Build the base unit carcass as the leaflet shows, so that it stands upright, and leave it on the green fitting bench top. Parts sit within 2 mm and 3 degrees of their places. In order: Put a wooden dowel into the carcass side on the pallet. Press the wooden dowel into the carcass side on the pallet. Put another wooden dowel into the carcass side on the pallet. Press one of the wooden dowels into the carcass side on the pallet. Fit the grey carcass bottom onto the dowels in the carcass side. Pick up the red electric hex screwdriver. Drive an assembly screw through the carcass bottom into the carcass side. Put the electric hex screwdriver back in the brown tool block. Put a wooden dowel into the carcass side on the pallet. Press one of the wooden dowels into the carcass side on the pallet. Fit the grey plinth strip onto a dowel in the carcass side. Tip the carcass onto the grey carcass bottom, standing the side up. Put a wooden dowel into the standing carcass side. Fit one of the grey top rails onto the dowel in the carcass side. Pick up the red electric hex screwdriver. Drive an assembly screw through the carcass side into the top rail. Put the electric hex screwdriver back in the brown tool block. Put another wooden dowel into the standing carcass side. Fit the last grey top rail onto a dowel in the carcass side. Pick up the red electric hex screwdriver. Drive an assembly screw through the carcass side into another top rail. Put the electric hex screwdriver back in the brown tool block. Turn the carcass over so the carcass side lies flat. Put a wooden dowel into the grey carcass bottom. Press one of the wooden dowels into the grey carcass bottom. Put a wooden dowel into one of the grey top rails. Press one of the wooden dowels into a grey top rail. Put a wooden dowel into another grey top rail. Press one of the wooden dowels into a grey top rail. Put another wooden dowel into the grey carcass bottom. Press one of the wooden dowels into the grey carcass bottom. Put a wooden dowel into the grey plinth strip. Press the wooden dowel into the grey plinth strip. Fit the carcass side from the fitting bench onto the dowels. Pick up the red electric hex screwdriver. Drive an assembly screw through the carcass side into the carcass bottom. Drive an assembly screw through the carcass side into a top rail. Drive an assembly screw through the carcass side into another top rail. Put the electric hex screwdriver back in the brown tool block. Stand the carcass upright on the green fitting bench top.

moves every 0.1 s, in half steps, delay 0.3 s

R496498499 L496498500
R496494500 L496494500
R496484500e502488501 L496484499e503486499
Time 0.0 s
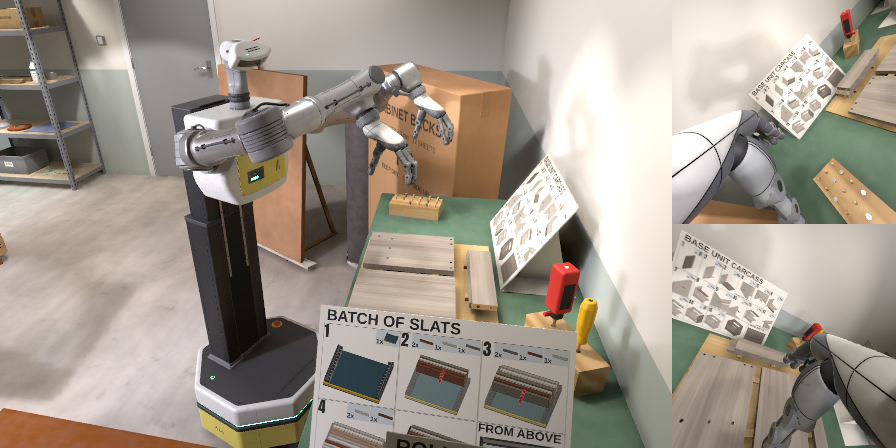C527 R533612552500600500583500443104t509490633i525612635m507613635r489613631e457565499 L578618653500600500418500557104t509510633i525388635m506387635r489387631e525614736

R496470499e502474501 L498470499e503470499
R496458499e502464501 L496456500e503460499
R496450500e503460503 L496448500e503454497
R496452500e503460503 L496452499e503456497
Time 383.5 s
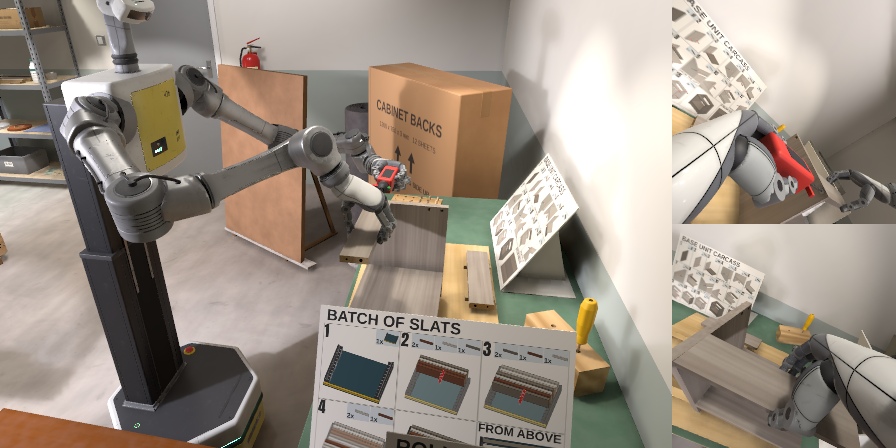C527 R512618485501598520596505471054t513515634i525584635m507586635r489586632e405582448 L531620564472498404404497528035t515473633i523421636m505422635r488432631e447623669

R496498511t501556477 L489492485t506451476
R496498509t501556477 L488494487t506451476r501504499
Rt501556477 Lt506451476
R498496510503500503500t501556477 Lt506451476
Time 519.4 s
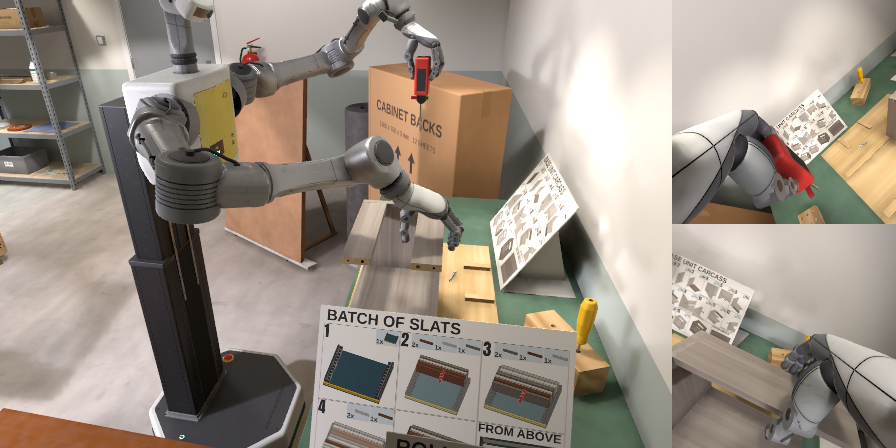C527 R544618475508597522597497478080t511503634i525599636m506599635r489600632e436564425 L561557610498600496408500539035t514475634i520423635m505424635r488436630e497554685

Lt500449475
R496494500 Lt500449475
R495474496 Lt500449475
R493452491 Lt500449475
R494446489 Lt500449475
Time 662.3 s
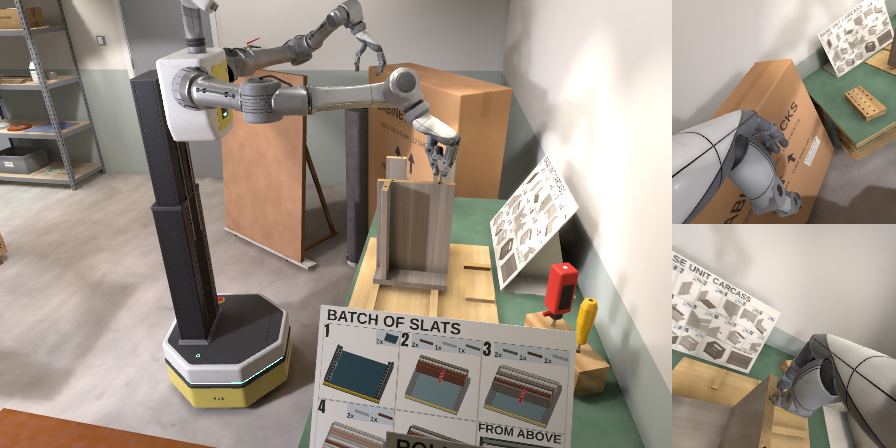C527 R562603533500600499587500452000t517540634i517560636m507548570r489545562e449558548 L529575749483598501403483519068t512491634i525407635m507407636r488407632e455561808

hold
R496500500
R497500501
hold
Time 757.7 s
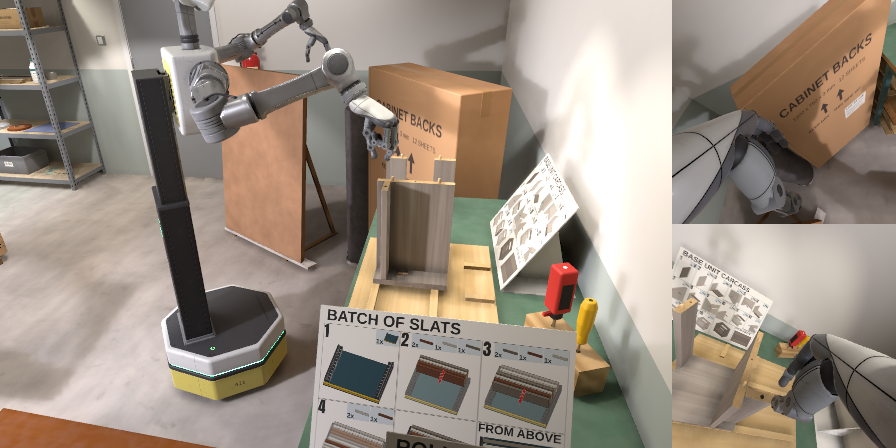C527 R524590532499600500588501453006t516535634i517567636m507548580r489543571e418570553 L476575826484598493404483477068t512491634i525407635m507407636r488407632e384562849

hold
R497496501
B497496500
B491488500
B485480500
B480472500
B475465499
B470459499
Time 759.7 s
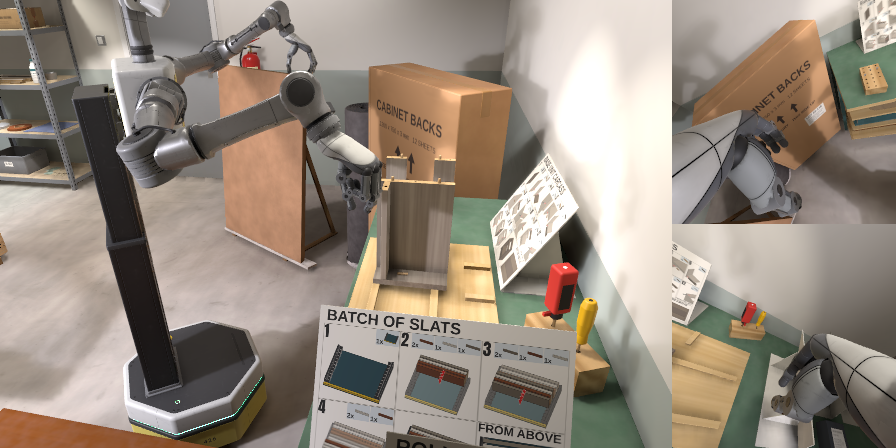C527 R506590453499600500588501452006t516535634i517567636m507548580r489543571e400569473 L460574748484598494404483477068t512491634i525407635m507407636r488407632e368562768

B492489500
hold
hold
hold
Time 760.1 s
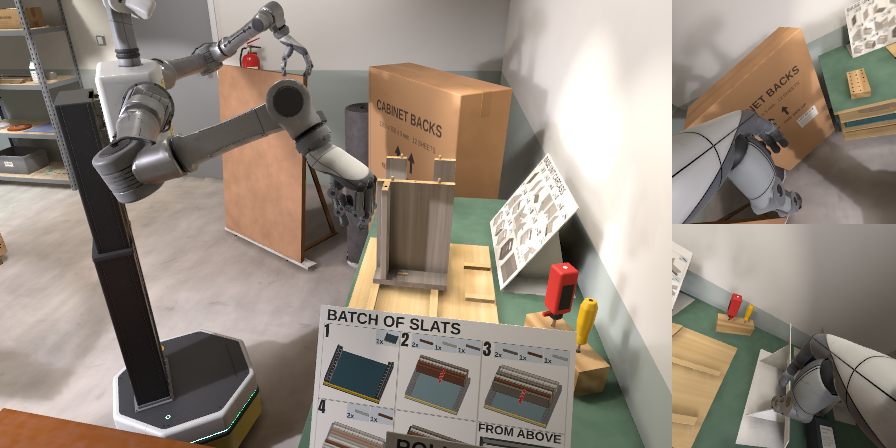C527 R503591440499600501588501452006t516535634i517567636m507548580r489543571e397569462 L457574734484598494404483477068t512491634i525407635m507407636r488407632e365562758

hold
hold
R495500496
hold
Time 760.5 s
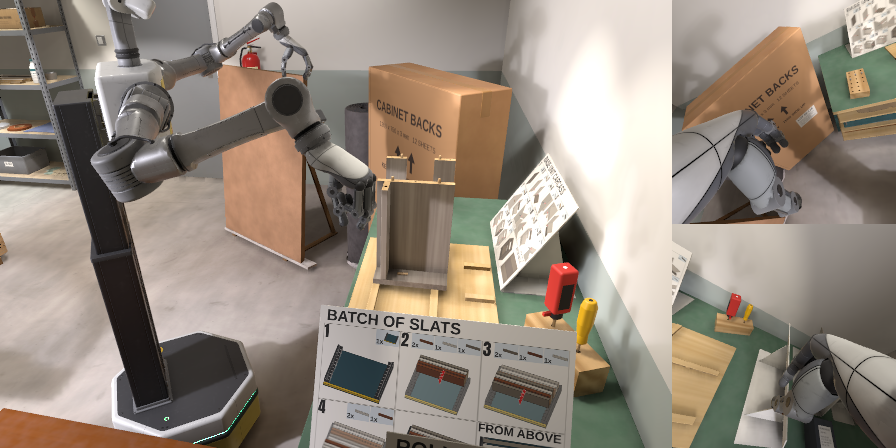C527 R503590441499600500588501452006t516535634i517567636m507548580r489543571e397569462 L457575736484598493404483477068t512491634i525407635m507407636r488407632e365562758

hold
R512498524500496500500
R530502544500492500500
R546504559500490500500
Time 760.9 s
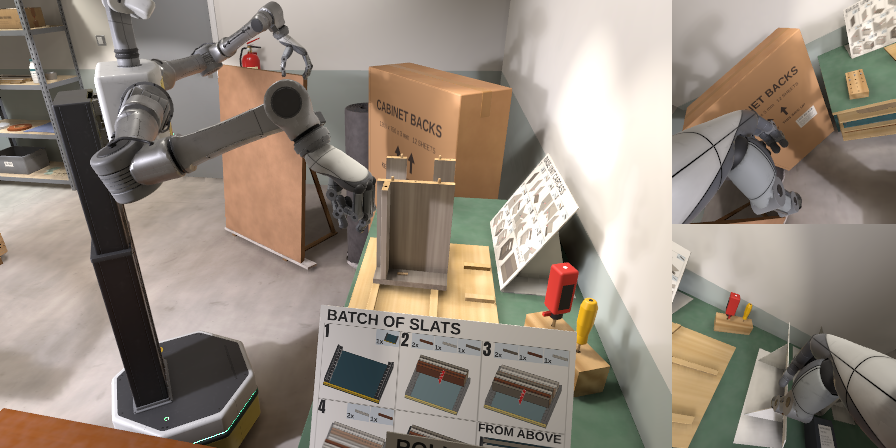C527 R503591440499600500588501452006t516535634i517567636m507548580r489543571e397570462 L457574734484598493404483477068t512491634i525407635m507407636r488407632e365562757

R554506570501488498500
R558506576501486498500
R560504579501486498500e545454517 L496498500
R560504579499486497500e543440521
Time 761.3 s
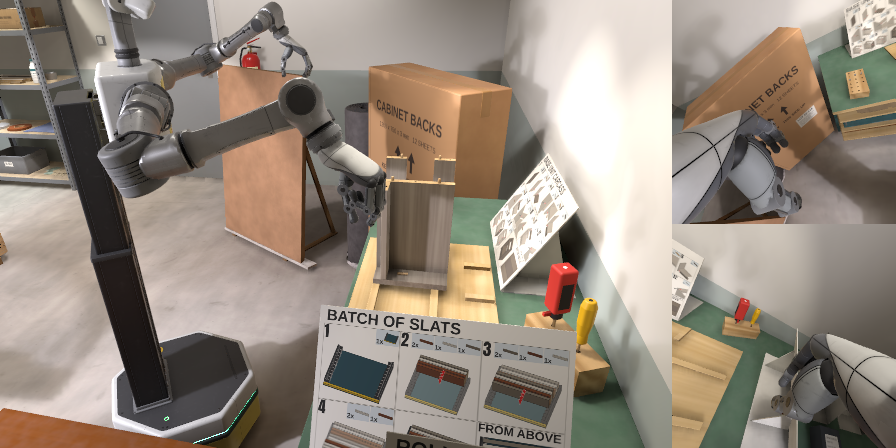C527 R511592450499600500591501458006t516535634i517567636m507548580r489543571e404566464 L457575735484598493404483477068t512491634i525407635m507407636r488407632e365562758

R556504577499486497500e546434526
R549504568501488498500e547440529
R540502556501490496500
R537500549501490496500e540512518
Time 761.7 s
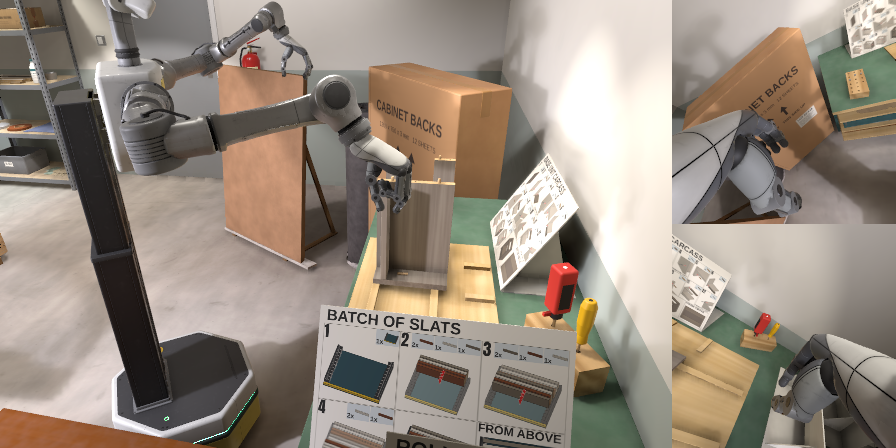C527 R525594467499600499595501468006t516535634i517567636m507548580r489543571e414553469 L457575735484598493404483477068t512491634i525407635m507407636r488407632e365562758

R544504558503488497500e561570519
R555508573503486499500e576588531
R557508576501486498500
R551504569499488497500
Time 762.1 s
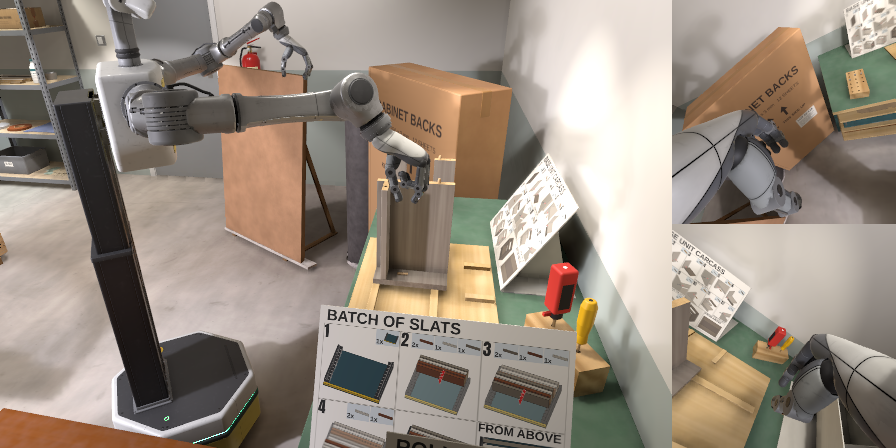C527 R535595480499600500597500475006t516535634i517567636m507548580r489543571e424555473 L457575735484598493404483477068t512491634i525407635m507407636r488407632e365561758

R535500552499490497500
R519498535
R505498515
R499498502501498498500
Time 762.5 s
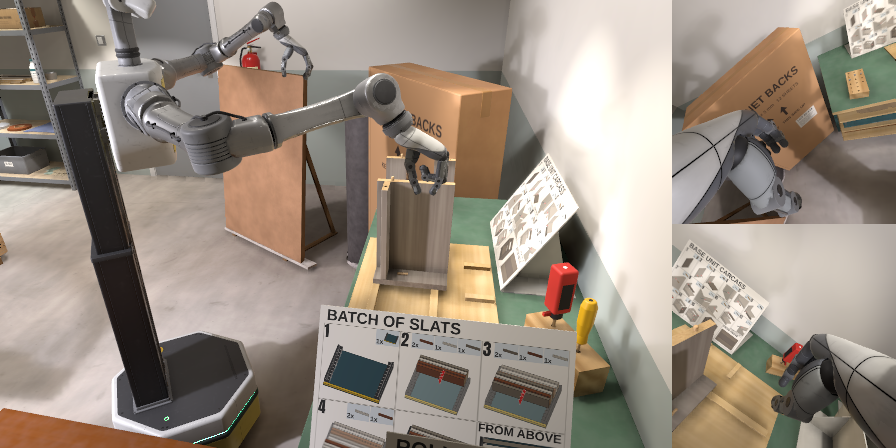C527 R548597495500600500599500485006t516535634i517567636m507548580r489543571e437566481 L457575735484598493404483477068t512491634i525407635m507407636r488407632e365561758

hold
R497498501500500500500
hold
hold
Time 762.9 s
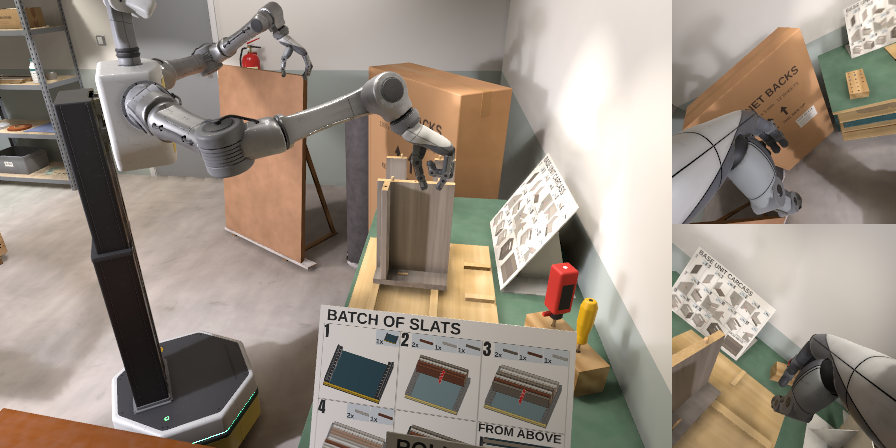C527 R549597498500600500599500487006t516535634i517567636m507548580r489543571e439567483 L457574735484598493404483477068t512491634i525407635m507407636r488407632e365561758

hold
hold
R494496500
R494496498
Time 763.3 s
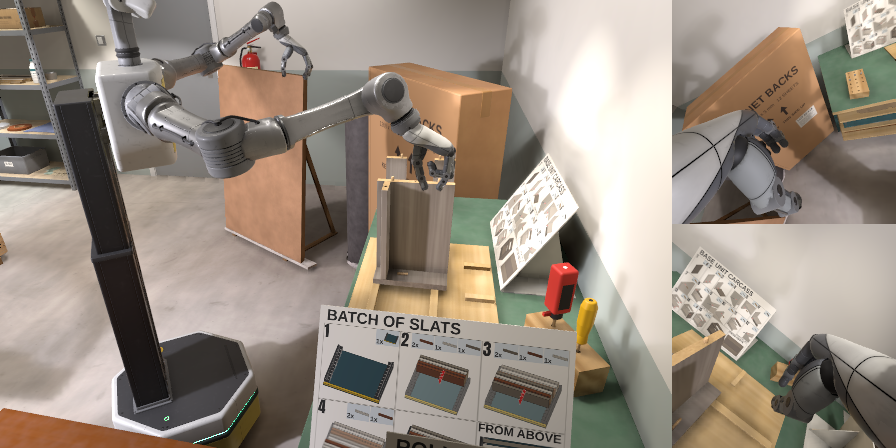C527 R550597498500600500599500487006t516535634i517567636m507548580r489543571e439567483 L457575735484598493404483477068t512491634i525407635m507407636r488407632e365561758

hold
R496498500
hold
hold
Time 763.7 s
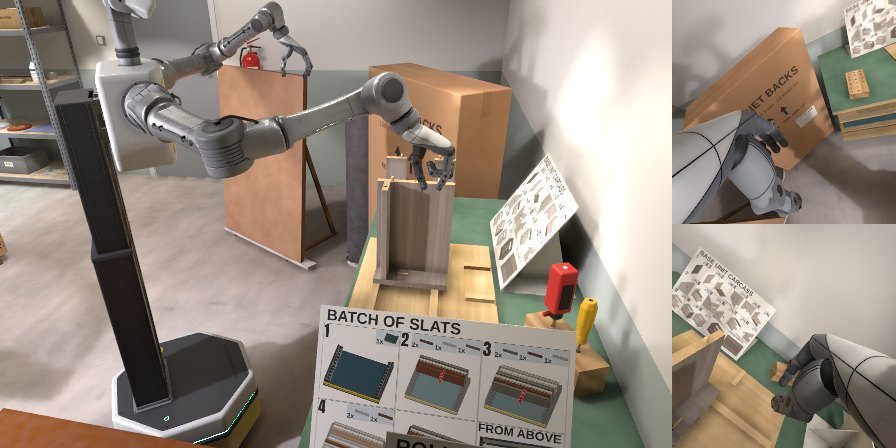C527 R549597497500600500599500487006t516535634i517567636m507548580r489543571e439567483 L457574735484598493404483477068t512491634i525407635m507407636r488407632e365561758

Rt500498501i500503501
Rt498489502i499514502
Rt495474502i498530502
Rt494463499i499538498
Rt495466497i501531496
Ri501517496
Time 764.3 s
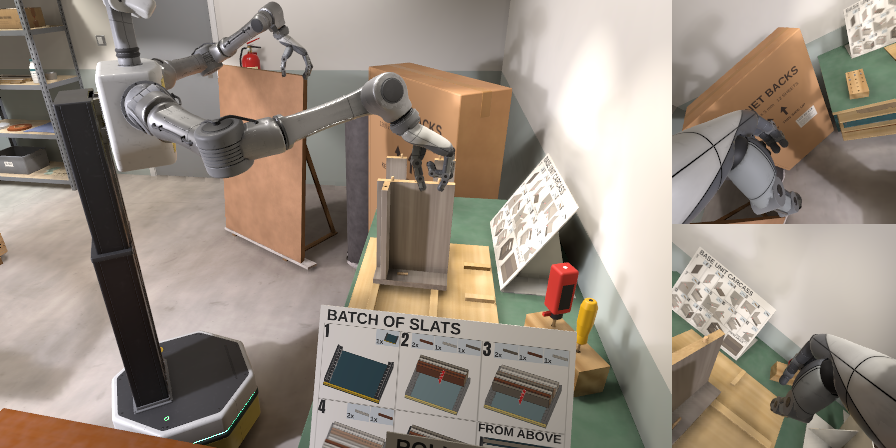C527 R549597497500600500599500487025t514524636i516582638m507548580r489543571e439567482 L457574735484598493404483477068t512491634i525407635m507407636r488407632e365561758

hold
Ri500501500
hold
hold
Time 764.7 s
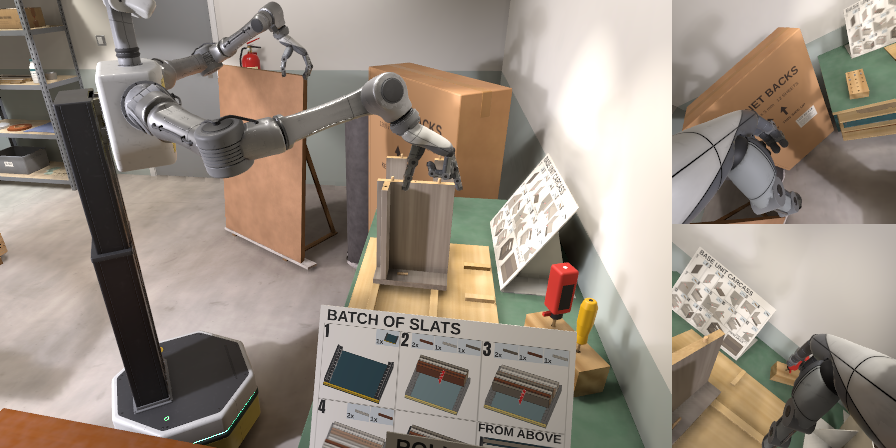C527 R549597497500600500599500487073t509491633i516612634m507548580r489543571e439567482 L457574735484598493404483477068t512491634i525407635m507407636r488407632e365561758

hold
B505502497
B513507493
B523511488
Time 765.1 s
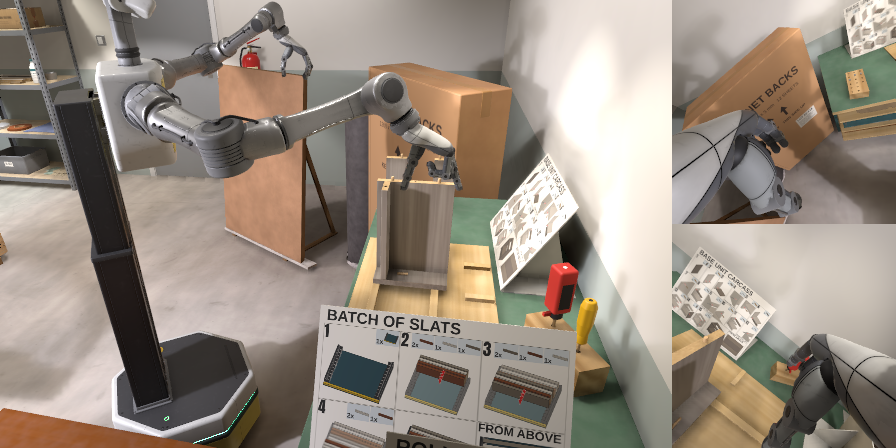C527 R549597497500600500599500487073t509490633i516611635m507548580r489543571e439567482 L457574735484598493404483477068t512491634i525407635m507407636r488407632e365561758

B531515483
B538518479
B544521477
B547522475
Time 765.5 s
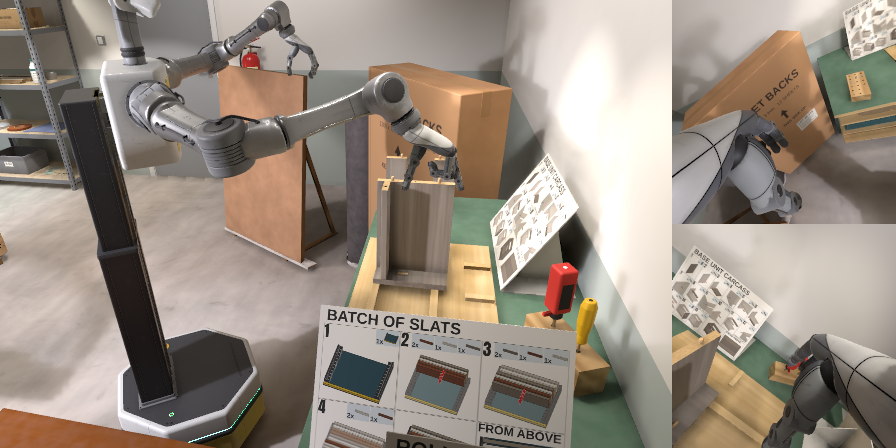C527 R552597497500600500599500483073t509490633i516611635m507548580r489543571e442567487 L468574738484599494403483481068t512491634i525407635m507407636r488407632e377561764

B549523474
B548522474
B546521475
B542520478
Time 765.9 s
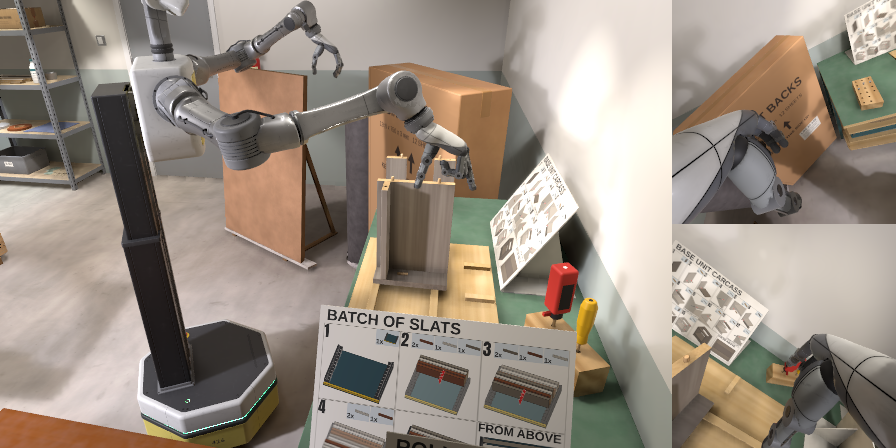C527 R559597498500600500597500476073t509490633i516611635m507548580r489543571e447567496 L493575744483598495402483488068t512491634i525407635m507407636r488407632e405561777

B536517481
B528513485
B519509489
B510505494
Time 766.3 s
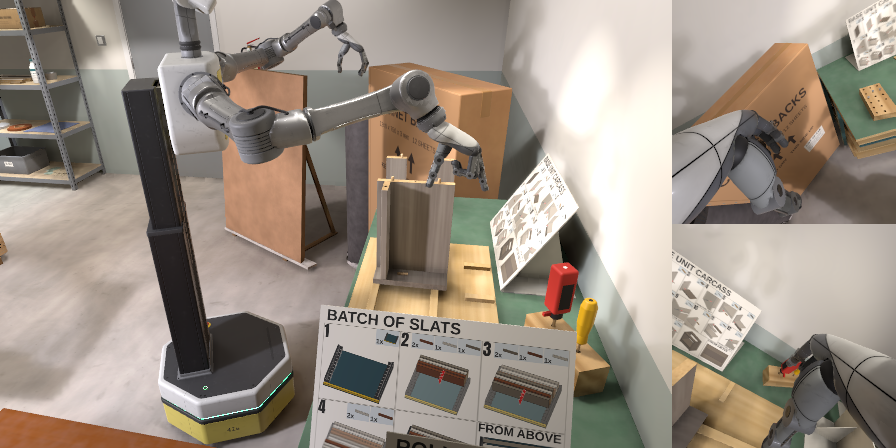C527 R565597499500600500595500469073t509490633i516611635m507548580r489543571e453567503 L517575748483598496402482495068t512491634i525407635m507407636r488407632e430561787

hold
hold
hold
hold
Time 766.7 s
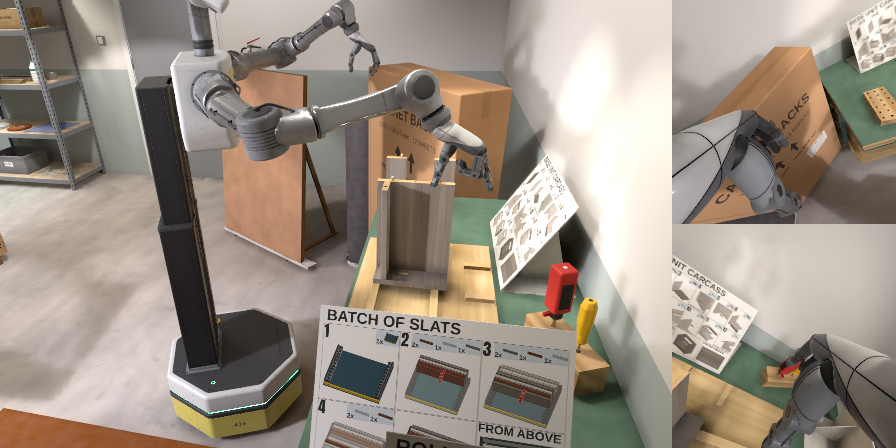C527 R566597498500600500595500467073t509490633i516611635m507548580r489543571e454566505 L523574749483598497402483497068t512491634i525407635m507407636r488407632e438561790

hold
hold
hold
hold
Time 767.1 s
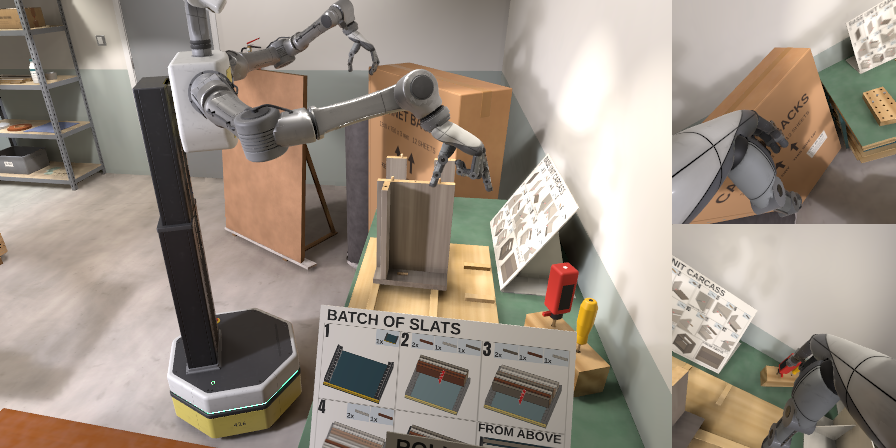C527 R567597498500600500595500467073t509490633i516611635m507548580r489543571e455567505 L523575749483598497402483497068t512491634i525407635m507407636r488407632e438561789

R488510504501488498500t501504501i500498501
R480528507501474498500t501507501i500495501
R473540509501464496500
R470546512504456495500t501504500i500495500
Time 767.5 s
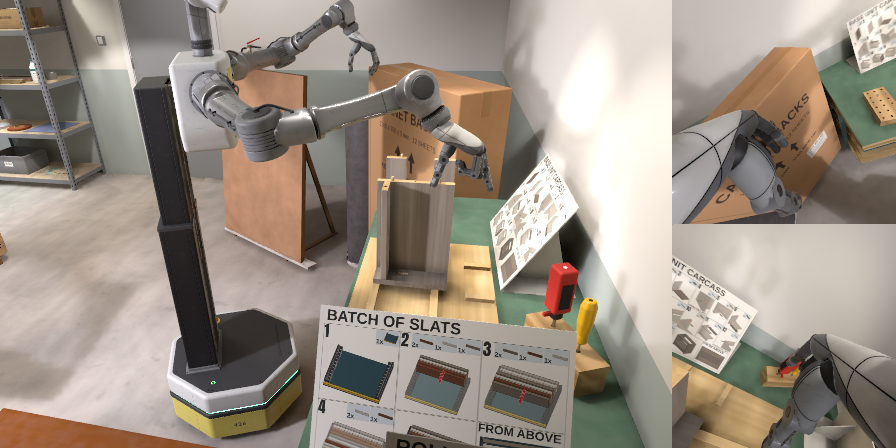C527 R566598498500600500596500471072t509491633i516611635m507548580r489543571e454567505 L523574749483598497402483497068t512491634i525407635m507407636r488407632e438561789

R467550513503454497500t500503501i500496501
R467552513501454496500t500518502i500481502m500499497r500500498
R468552511504452495500t499500500i500501500m500499500r501500500
R468552511504452495500t500511500i501489500m500500498r500500499
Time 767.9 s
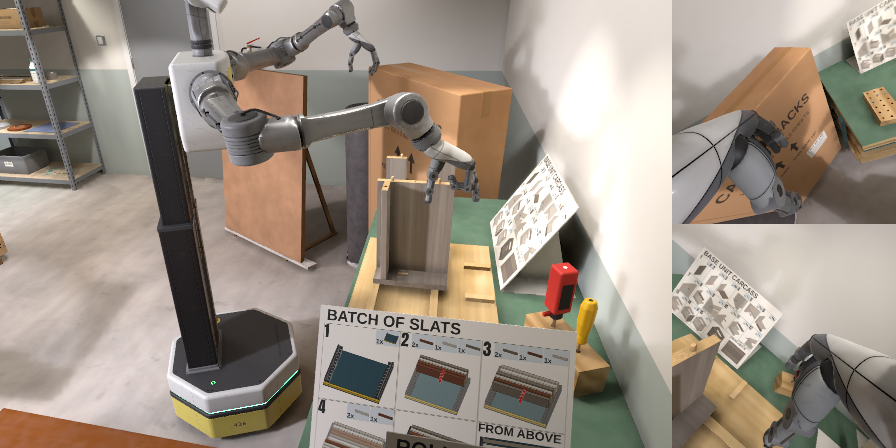C527 R560609500503600502600497502062t510498634i516604636m507548580r489543571e446568501 L523574749483598497402483497068t512491634i525407635m507407636r488407632e438561789

R468552511503454497500t500521499i502479499m500500497r500500497
R467552513503454497500t501532497i502468497
R467552513503452497500t498491499i499512499m500500502r500500502
R467552513503452497500t496476499i498527499
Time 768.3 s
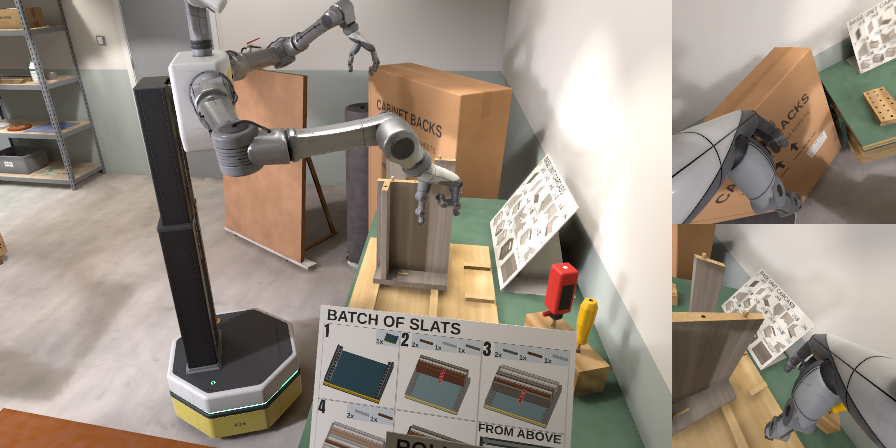C527 R554621502505600505593494537040t512512636i517588637m507547578r489544569e442575500 L523574749483598497402483497068t512491634i525407635m507407636r488407632e438561789

R467552513503452497500t496472499i499529499
R470552512503454499500
R469552514503454499500
R469552514501452496500i500501500
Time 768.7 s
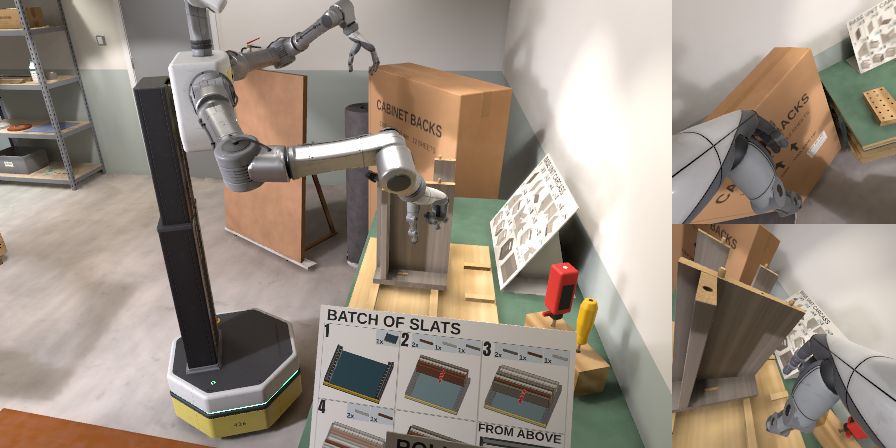C527 R547633505506599508574490567055t511503635i516600636m507547580r489543571e443584502 L523574749483598497402483497068t512491634i525407635m507407636r488407632e438561789

R470552512501452496500
R469552514503454499500
R474550518502462501500
R481548521500470500500
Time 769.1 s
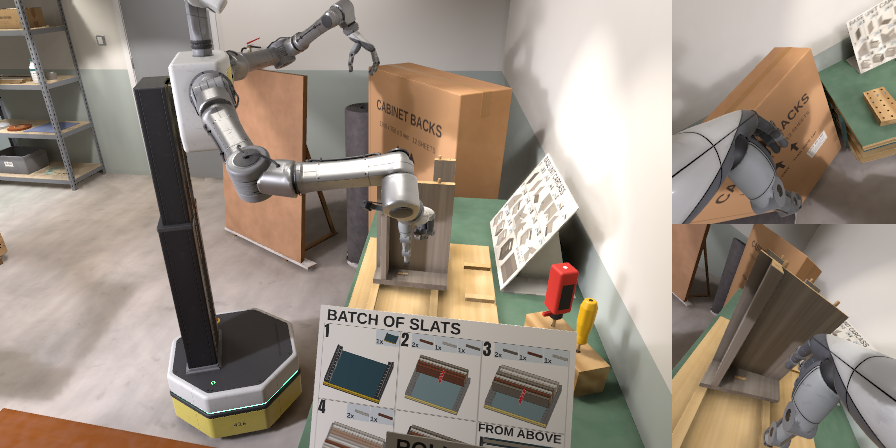C527 R541645507505599512545487588061t510498634i517604635m507547580r489544571e449592507 L523574749483598497402483497068t512491634i525407635m507407636r488407632e438561789

R491546524500480500500
R496542526
R502540529500498500500
R502538529
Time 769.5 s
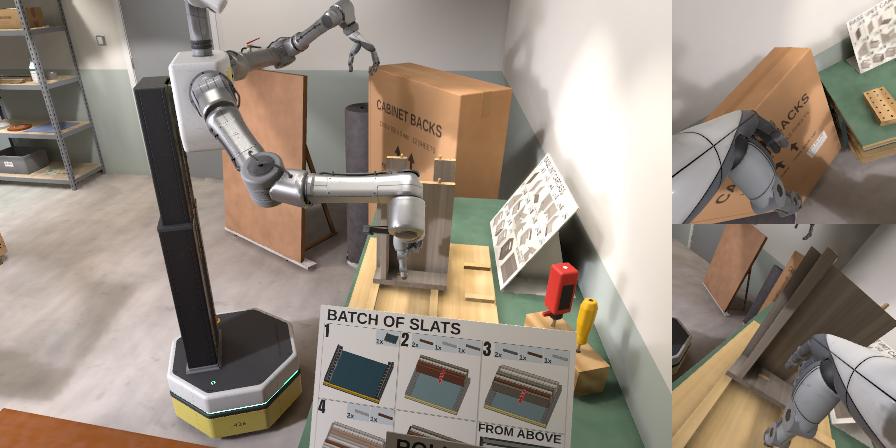C527 R538657511503599514523485596061t510498634i517604635m507547580r489544571e455597512 L523574749483598497402483497068t512491634i525407635m507407636r488407632e438561789

R503534527
R502528522
R499514513e508502507
hold
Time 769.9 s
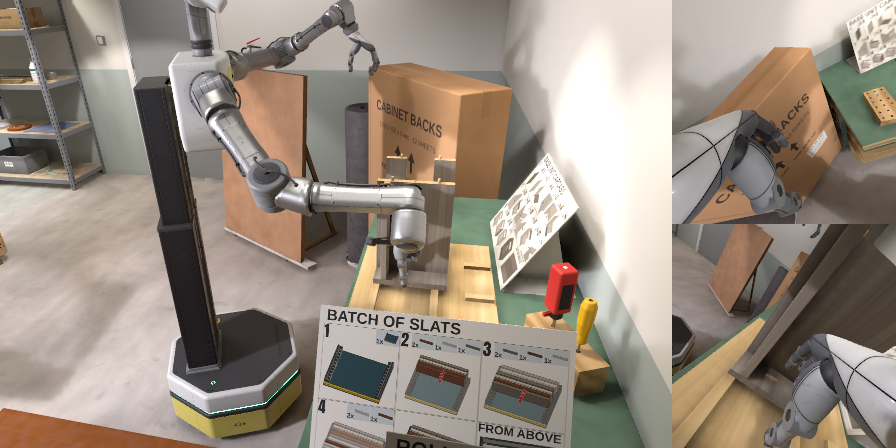C527 R539666517503599514522485596061t510498634i517604635m507547580r489544571e456602515 L523574749483598497402483497068t512491634i525407635m507407636r488407632e438561789

R497496501498500499500
hold
R497500503
R492512510
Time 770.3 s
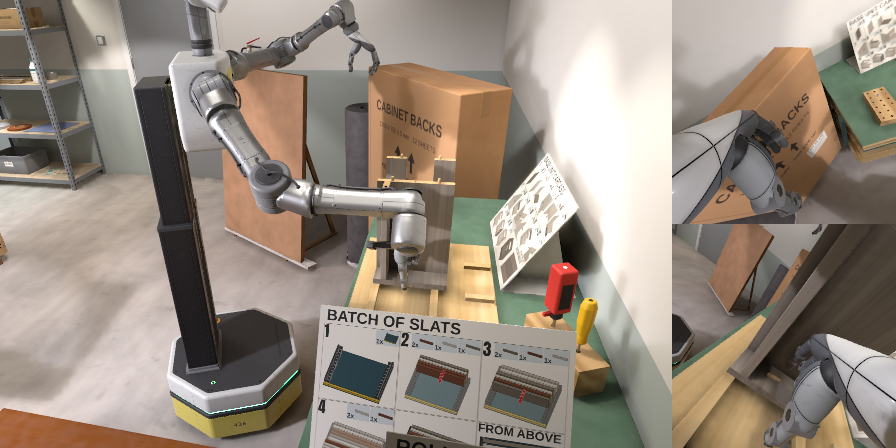C527 R539668518503599514522486596061t510498634i517604635m507547580r489544571e456603515 L523574749483598497402483497068t512491634i525407635m507407636r488407632e438561789

R487524516
R489526513
R493522508
R495518502
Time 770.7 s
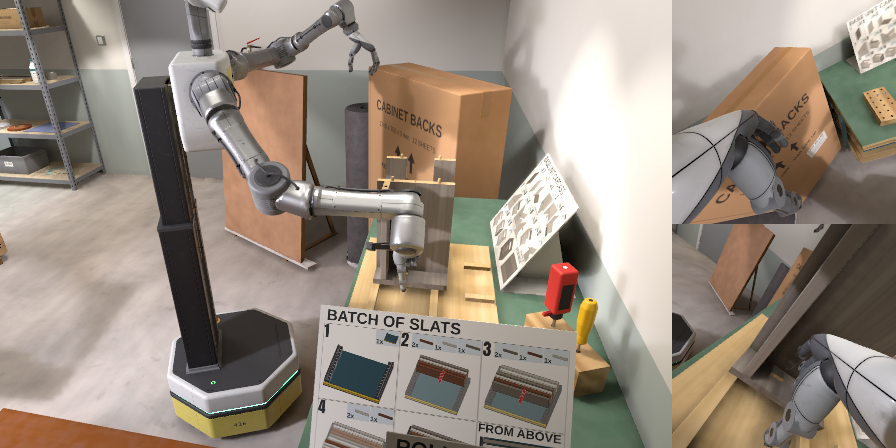C527 R538671520503599514522486597061t510498634i517604635m507547580r489544571e455605515 L523575749483598497402483497068t512491634i525407635m507407636r488407632e438561789

R496514499
R496506494
R495498492
R495496492
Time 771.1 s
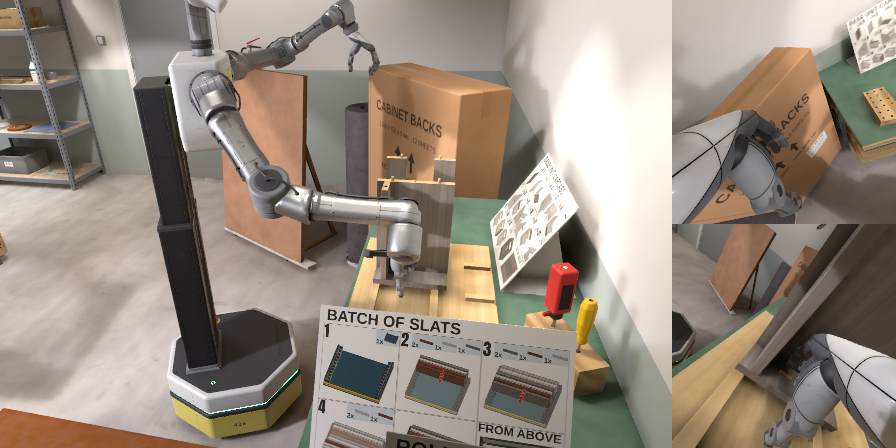C527 R537676520503599514522486596061t510498634i517604635m507547580r489544571e455607517 L523574749483598497402483497068t512491634i525407635m507407636r488407632e438561789

R495496492
R497496492
R497496492
R495498492
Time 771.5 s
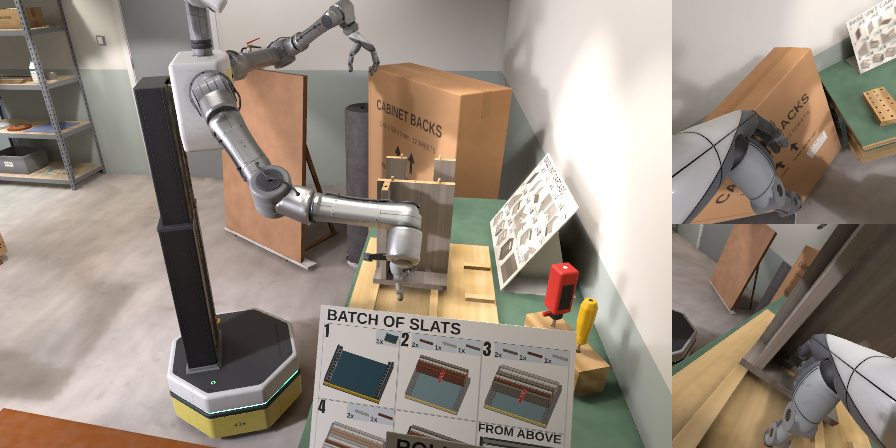C527 R537676518503599514522486596061t510498634i517604635m507547580r489544571e456606517 L523574749483598497402483497068t512491634i525407635m507407636r488407632e438561789

R495498492
hold
R496496500
hold
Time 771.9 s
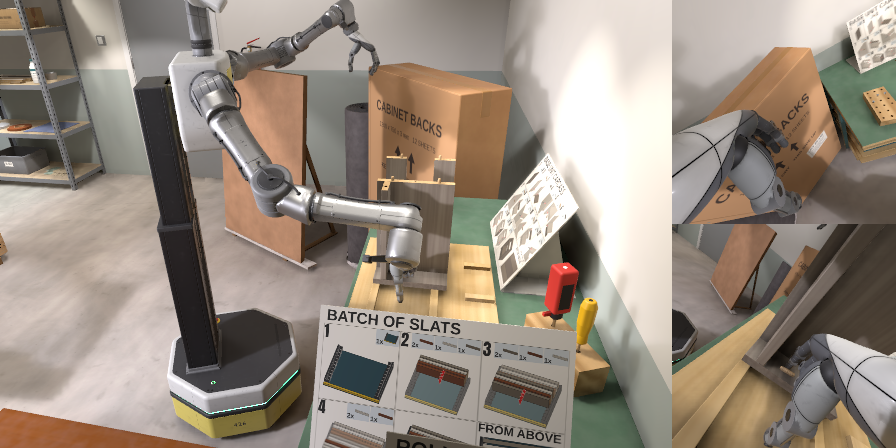C527 R536676516503599514522486596061t510498634i517604635m507547580r489544571e457606517 L523575749483598497402483497068t512491634i525407635m507407636r488407632e438561789

hold
hold
hold
R499498504
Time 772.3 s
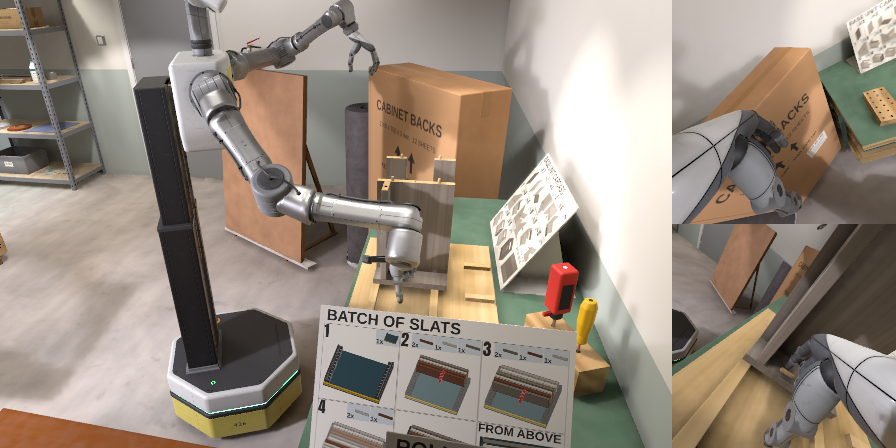C527 R536676516503599514522486597061t510498634i517604635m507547580r489544571e457606517 L523574749483598497402483497068t512491634i525407635m507407636r488407632e438561789

R500498504
hold
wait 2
R497484503
R498474506
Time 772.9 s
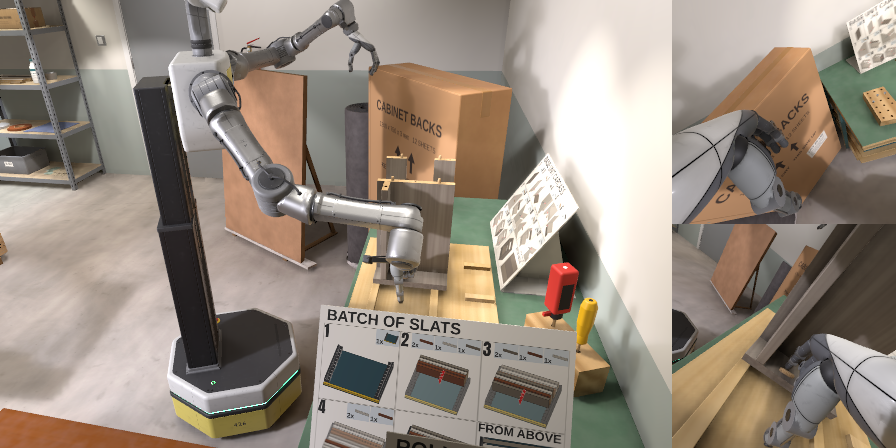C527 R537676516503599514522486597061t510498634i517604635m507547580r489544571e457606517 L523575749483598497402483497068t512491634i525407635m507407636r488407632e438561789

R498472506
R496476505
R497484503
R499492504
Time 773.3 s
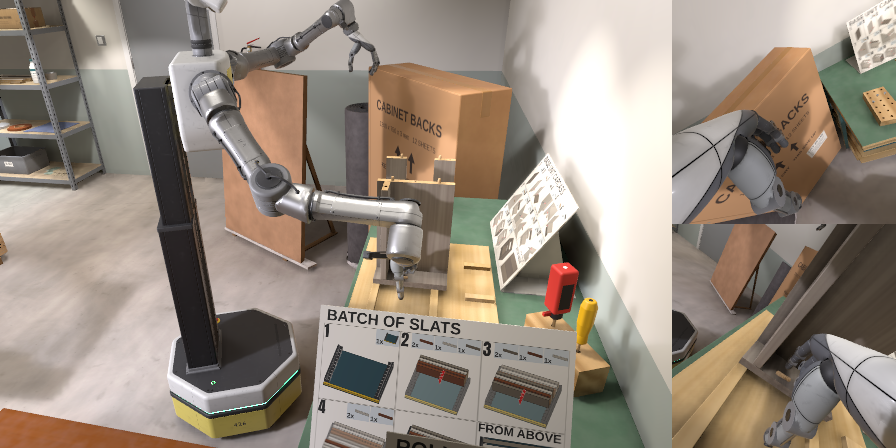C527 R537672516503599513522486597061t510498634i517604635m507547580r489544571e455605516 L523574749483598497402483497068t512491634i525407635m507407636r488407632e438561789

hold
hold
Rt500502500i499498500
Rt501505500i500495500
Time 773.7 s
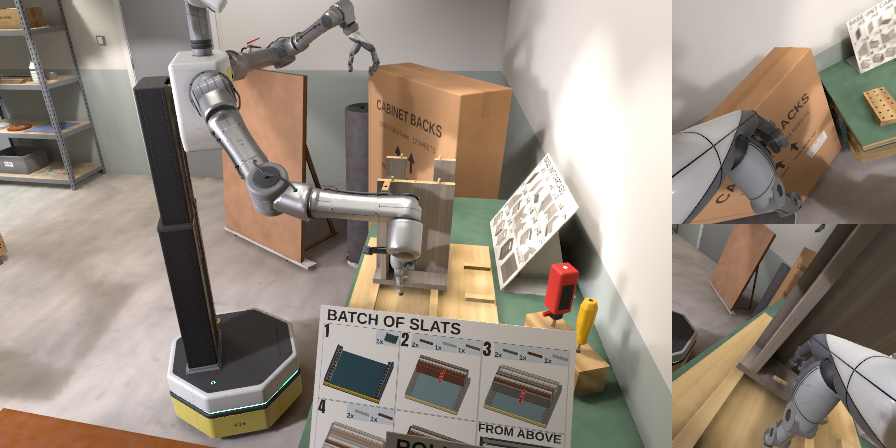C527 R537671517503599514522486597061t510498634i517604635m507547580r489544571e455604515 L523575749483598497402483497068t512491634i525407635m507407636r488407632e438561789

Rt501509500i500491500
Rt502510497i500490497
Rt502511493i500489493
Rt503510490i500490490
Rt502510491i500490491
